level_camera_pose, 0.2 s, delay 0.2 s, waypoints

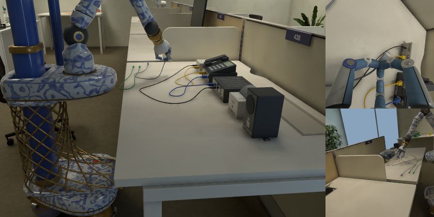R 32 351 1629, 35 76 55, 94 -30 -19, 1, tips 0 -9 133, 5 3 130, -8 6 133. Base. Camera 1195, 0 37 93, 100 0 0
R508588657535576555594470481001t500500500i500500500m500500500 B500500500

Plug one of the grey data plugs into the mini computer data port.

R516587633546575548588471462001t500508495i493496495m511492491
